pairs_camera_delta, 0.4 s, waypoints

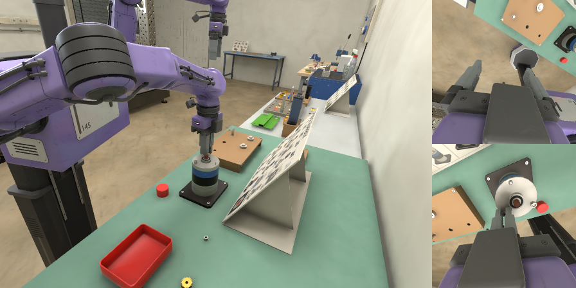R -31 19 722, -6 88 46, -60 34 -72, 9. L -2 -374 941, -7 88 46, -17 45 -88, 94. Base. Camera 488, 7 -88 -46

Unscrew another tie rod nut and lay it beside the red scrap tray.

R: position x=-1 y=+1 z=+1 rotation rx=+2.8 ry=-38.8 rz=-20.1 grip=-9 | L: position x=+0 y=+0 z=+0 | base forward=+0 left=+0 turn_left=+0.0
